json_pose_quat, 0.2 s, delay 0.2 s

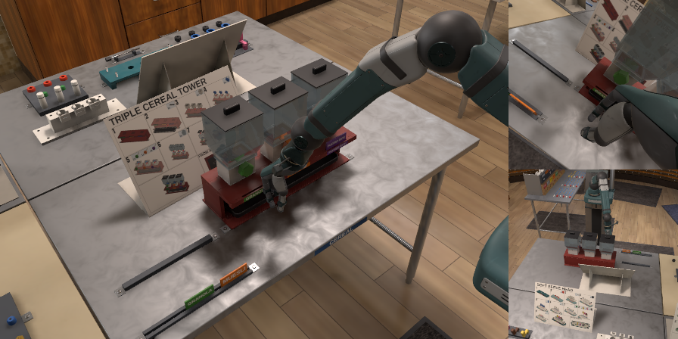R 604 236 942, -28 18 -94, 96 -2 -29, 7, tips 15 31 124, 15 62 126, 7 44 74. Base. Camera -35 798 1811, 59 -46 -66, -64 -77 -4
{"arm": {"position": [0.604, 0.236, 0.942], "rotation": [0.166, -0.714, -0.679, 0.040], "gripper": 0.007, "thumb": [0.015, 0.031, 0.124], "index": [0.015, 0.062, 0.126], "middle": [0.007, 0.044, 0.074]}, "base": [0.000, 0.000, 0.000]}

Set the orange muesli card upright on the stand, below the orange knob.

{"arm": {"position": [0.591, 0.344, 0.926], "rotation": [0.212, -0.714, -0.663, 0.080], "thumb": [0.015, 0.032, 0.125], "middle": [0.006, 0.043, 0.074]}}
